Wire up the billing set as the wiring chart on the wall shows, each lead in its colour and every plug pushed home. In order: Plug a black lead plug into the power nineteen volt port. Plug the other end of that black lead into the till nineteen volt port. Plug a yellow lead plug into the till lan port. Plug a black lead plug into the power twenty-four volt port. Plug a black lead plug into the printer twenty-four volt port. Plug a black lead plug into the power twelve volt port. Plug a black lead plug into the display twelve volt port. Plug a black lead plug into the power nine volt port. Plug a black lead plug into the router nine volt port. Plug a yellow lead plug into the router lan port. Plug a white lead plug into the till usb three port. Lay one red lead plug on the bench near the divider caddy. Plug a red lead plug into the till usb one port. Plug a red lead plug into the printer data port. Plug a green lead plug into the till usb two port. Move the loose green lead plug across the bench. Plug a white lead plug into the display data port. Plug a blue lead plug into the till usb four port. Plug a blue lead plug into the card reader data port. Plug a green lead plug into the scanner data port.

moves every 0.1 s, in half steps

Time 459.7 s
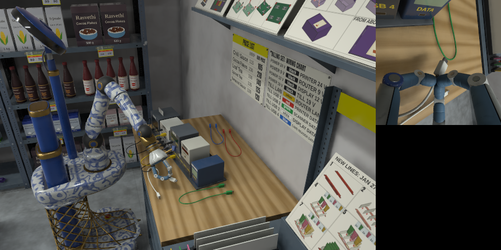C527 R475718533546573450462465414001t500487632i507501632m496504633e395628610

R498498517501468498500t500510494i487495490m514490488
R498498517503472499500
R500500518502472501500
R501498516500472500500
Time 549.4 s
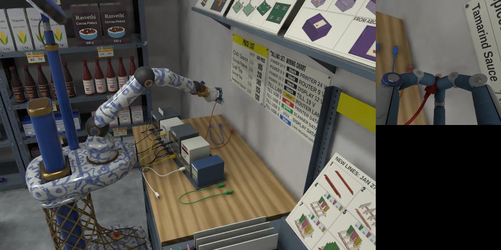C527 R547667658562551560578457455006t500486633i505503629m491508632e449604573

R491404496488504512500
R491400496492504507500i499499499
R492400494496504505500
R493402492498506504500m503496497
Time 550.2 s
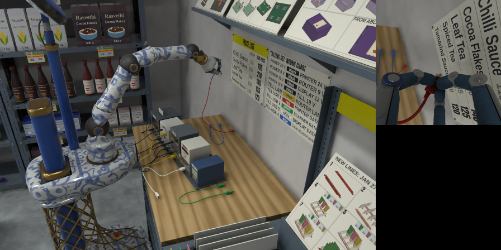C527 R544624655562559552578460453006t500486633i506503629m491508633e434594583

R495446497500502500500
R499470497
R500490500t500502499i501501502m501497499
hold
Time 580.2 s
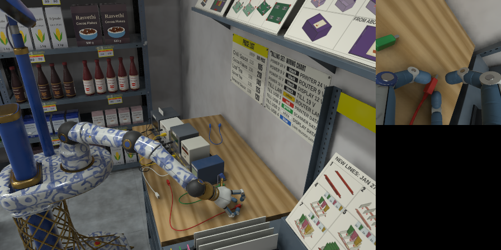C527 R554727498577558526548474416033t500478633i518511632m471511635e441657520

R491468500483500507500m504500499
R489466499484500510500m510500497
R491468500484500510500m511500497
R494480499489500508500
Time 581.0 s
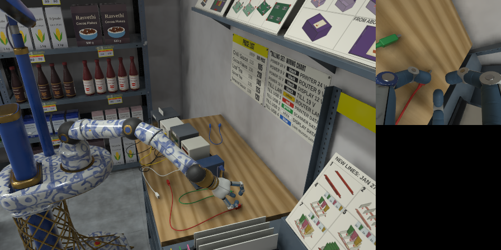C527 R552719498572567517550466420027t500478633i518511632m481511633e442646526

R472496507498486504500
R447490514497474507500e491462500
R433488519496468509500e490458502
R431488520497464510500
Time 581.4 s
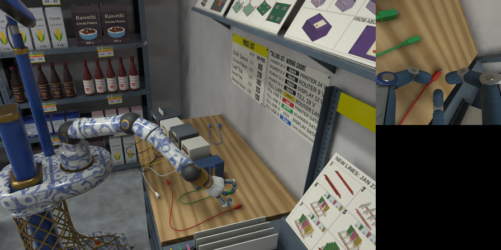C527 R542718501566570526563466430027t500478633i518511632m481511633e440639526

R430488517495464511500
R430488517495464511500
R430488522495464511500
R432488521493464510500
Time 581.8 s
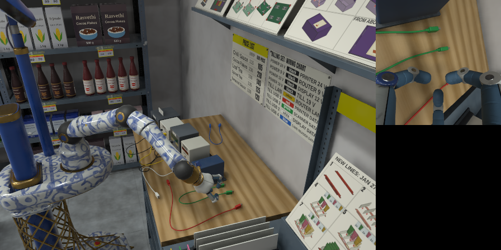C527 R528715505554575538579469448027t500478633i518511632m481511633e436631526

R431488520493464510500
R431490520493464510500
R436492523492464507500
R439494526492464507500
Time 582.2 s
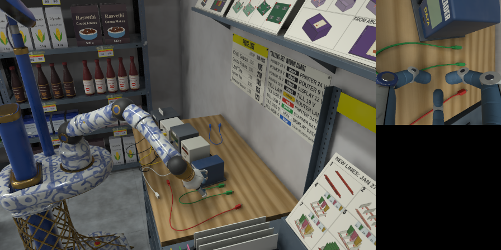C527 R511713510537581546593471476027t500478633i518511632m481511633e433623527

R445498527492466507500
R450504529490466506500e500488524
R455508534490464506500
R460510536490464506500
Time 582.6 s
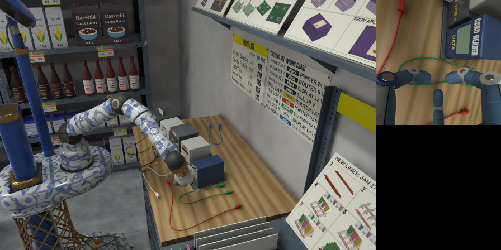C527 R500714517522585548597474502027t500478633i518511632m481511633e432619532

R465512536488464506500
R464514538489464504500
R464514538490466502500
R464514538490466502500
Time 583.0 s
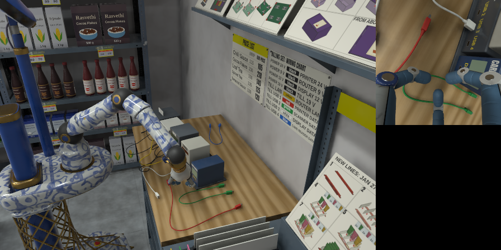C527 R492716524509589545594477526027t500478633i518511632m481511633e432617538

R466514539490466502500
R466514539488466501500
R468512535489468499500
R469510532491472500500
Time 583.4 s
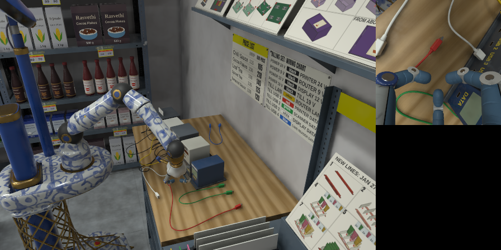C527 R484720533497592538582481554027t500478633i518511632m481511633e430613544

R477510525493478501500
R484508519496484500500
R489504510498490499500
hold
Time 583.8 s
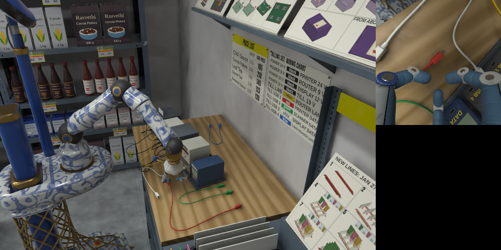C527 R479722537493594534574482565027t500478633i518511632m481511633e429612548

R500500500
hold
hold
R501500498 B500501500
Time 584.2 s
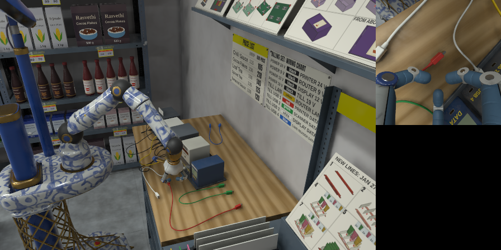C527 R479722537493594534574482565027t500478633i518511632m481511633e429612548

R503500495e504504506 B500503500
R504498491 B500505500
R505498489 B500506500
R506500483 B500508500
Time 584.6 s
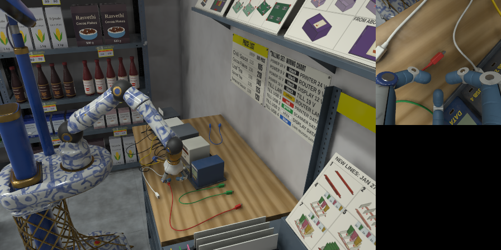C527 R479722537493594534574482565027t500478633i518511632m481511633e429613550

R508500479 B500510500
R509500480 B500512500
R510500478 B500513500
R512498475 B500514500
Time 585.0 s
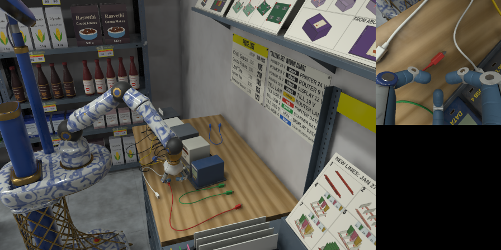C527 R479722537492594534574482565027t500478633i518511632m481511633e429615551

R513500473 B500514500
R513500473 B501515500
R512500470 B501516500
R513500473 B500516499
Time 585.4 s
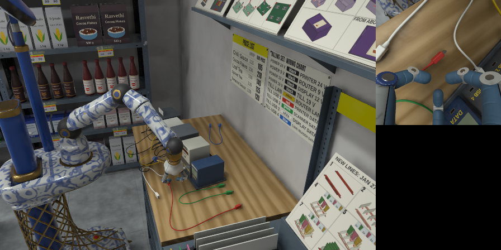C527 R480722537492594534574483565027t500478633i518511632m481511633e428618554

R511500472 B500516500
R512498470 B500515500
R512500475 B500514500
R511500477 B500514500
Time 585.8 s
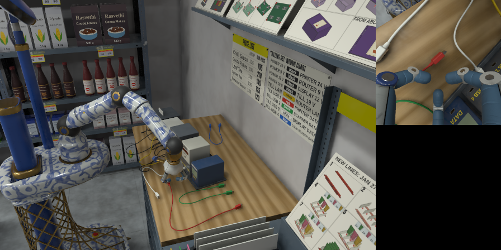C527 R479722537492594534574483565027t500478633i518511632m481511633e427622556

R510500478498500499500 B500513500
R509500482 B500511500
R507500481 B501509500
R507500486 B501508500
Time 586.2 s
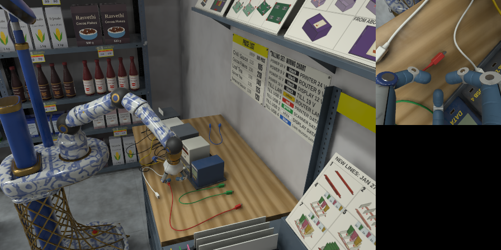C527 R479722537493594533574483565027t500478633i518511632m481511633e426624558

R504500491 B500506500
R501500494 B500504500
hold
R503500499
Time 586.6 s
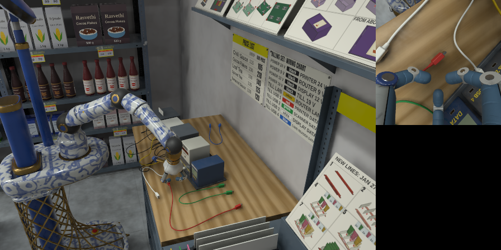C527 R479722537493594533574483565027t500478633i518511632m481511633e425625558

hold
hold
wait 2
R500498500
Re497506501
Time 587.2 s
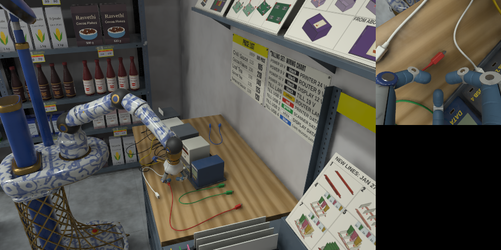C527 R480722537493594533574483565027t500478633i518511632m481511633e425625558

Re495512502
Re492514503
Re492516503
Re492520503
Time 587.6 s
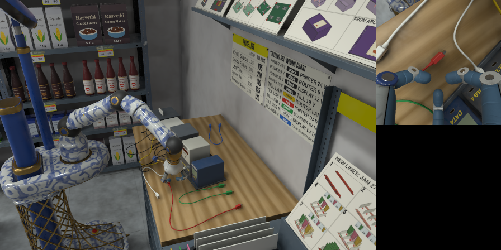C527 R480722537493594533574483565027t500478633i518511632m481511633e424628559

R500498500e490522502
Re490524502
Re490524502
Re492524503
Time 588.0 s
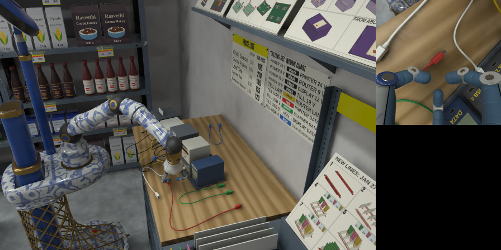C527 R480722537493594533574483565027t500478633i518511632m481511633e422633559

Re492522503
Re493520501
R497502501e496518500
Re497514501
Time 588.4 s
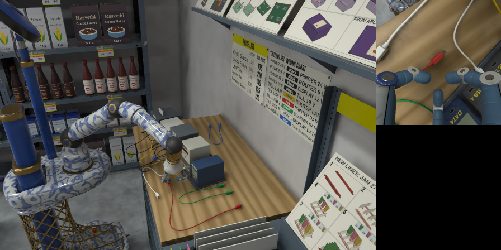C527 R480722537493594533574483565027t500478633i518511632m481511633e420638560

R500500500
hold
hold
hold
hold
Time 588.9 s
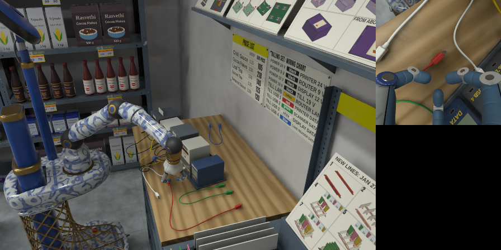C527 R480722537493594533574483565027t500478633i518511632m481511633e420639560

R495500502493490492500
R487498505486480482500
R484498506485476480500
R485498504486476478500
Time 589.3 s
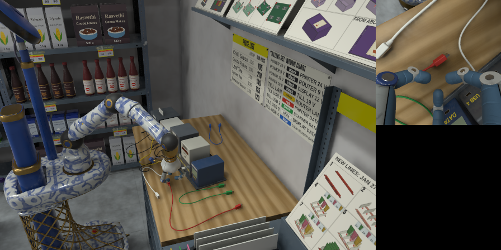C527 R478722538499597526564481574027t500478633i518511632m481511633e415632564

R485498504484476477500
R484496506485476475500
R484498506487478476500
R485498504490478475500
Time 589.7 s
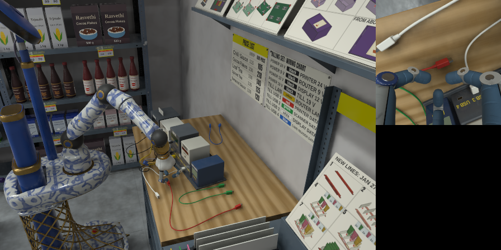C527 R475721538513598517546479587027t500478633i518511632m481511633e406622568

R485498504492478476500
R483500503492478474500
R485500504493480472500
R485498504494480475500
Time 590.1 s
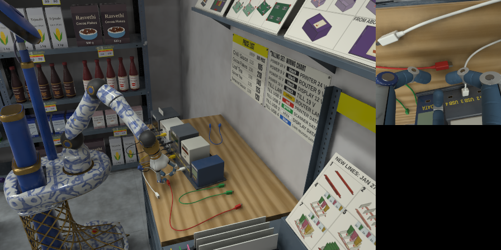C527 R472721539530594514526477594027t500478633i518511632m481511633e397615566

R486498502497484479500
R488500501498486481500
R490500502499488484500
R493498501501492489500
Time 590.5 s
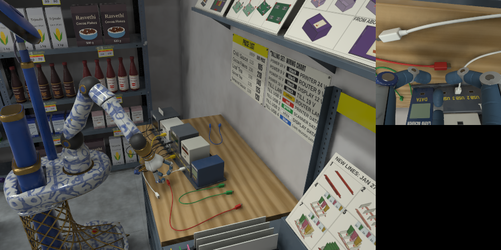C527 R469721540542589516512477597027t500478633i518511632m481511633e390612563

R496498500501496494500
R500500500
hold
hold
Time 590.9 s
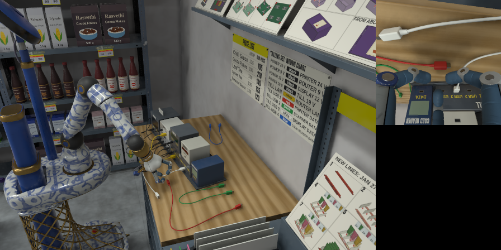C527 R469721540544588517509476597027t500478633i518511632m481511633e390612562

Rt500509502i492495502m508496502
Rt500510506
Rt500510506i492495502m508496502
Rt500513502i492495501m508495501
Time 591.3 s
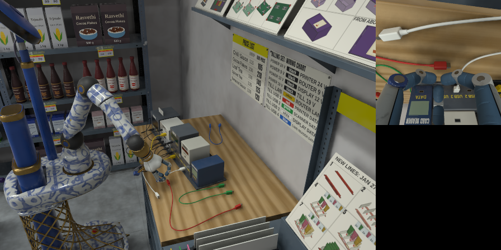C527 R469721540544588517509476597008t500489639i510506635m488507636e390612562

Rt500512500i492495501m508495501
Ri492496501m507496501
Rt500504500i492495500m503498502
Rt500504499i493495500m501499503
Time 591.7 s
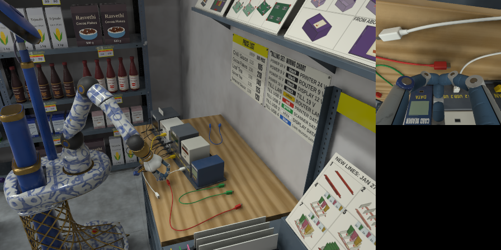C527 R469721540544588517509476597000t500494642i506504639m492505640e390612562

Rt500504499i495496501m500500503
Rt500503500i497497502m499500504
Rt500502501i498498503m498501504
Rt500500502i500499503m497502504
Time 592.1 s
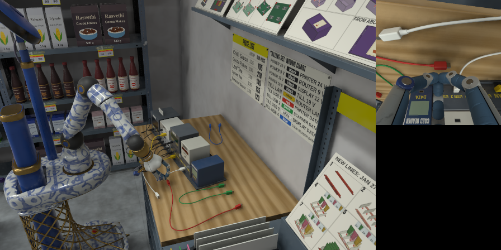C527 R469721540544588517509476597001t500493645i506504645m490506645e390612562

R500502500t500499502i501500503
R497516501
R497528501
R500528500
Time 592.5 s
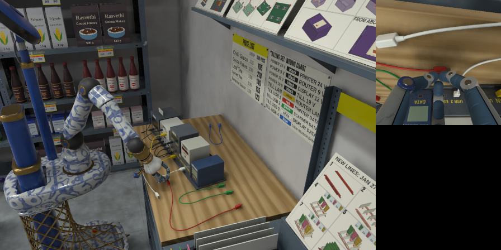C527 R469725540544588517509476597005t500492647i508505647m488507647e391613561

R502522501
R504514502
R507506503
R507504503
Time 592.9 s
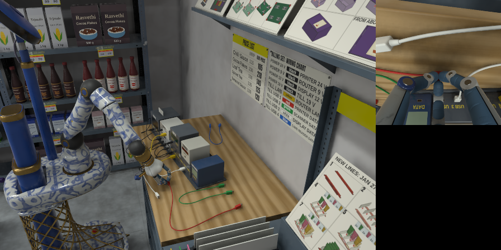C527 R470728540544588517509476597005t500492647i507504647m488507647e393614559

R504506502
hold
R500502500m500499500
Rm501498500
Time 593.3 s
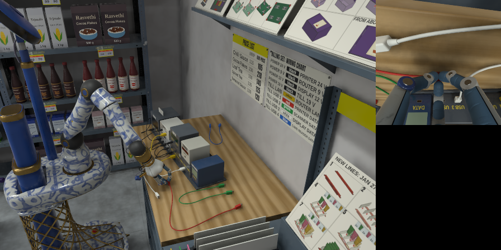C527 R470728540544588517509476597005t500492647i508504647m488508647e394615559

Rm502497500
hold
R500504500m503496499
R502506501
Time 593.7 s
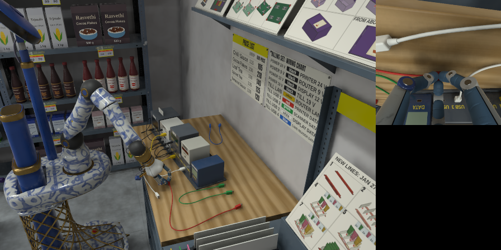C527 R470728540544588517509476597005t500492647i508504647m488507647e394615559

R502508501m502496498
hold
Ri498499500m502496498
Ri497500499
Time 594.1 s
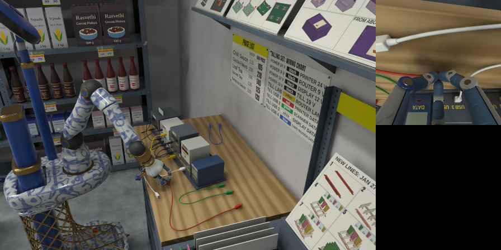C527 R470728540544588517509476597004t500492647i508504647m488507646e394615559

hold
R504504502498500508500i496500498m501496499
R507500503491500523500i495500498m502496500
R511496505486500533500
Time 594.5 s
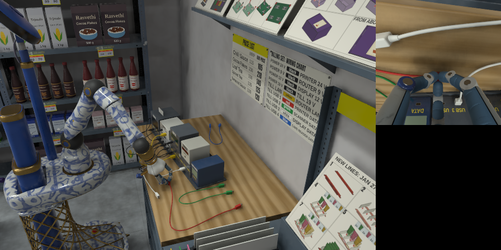C527 R471728541535593514511481597004t500491647i506504646m487506647e396615562

R511496505485500537500
R512498503485500537500
R512500503485500537500
R512500503485502537500e554544546
